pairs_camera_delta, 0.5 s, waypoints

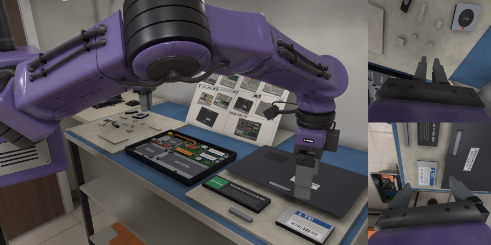R 256 119 594, 4 94 34, 52 -32 80, 94. L -160 -62 1216, 4 94 34, 56 -31 77, 19. Base. Camera 445, -4 -94 -35

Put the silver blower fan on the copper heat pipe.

R: position x=+0 y=+0 z=+0 | L: position x=-39 y=-14 z=+115 rotation rx=+0.2 ry=-5.8 rz=-2.1 | base forward=+0 left=+0 turn_left=+0.0
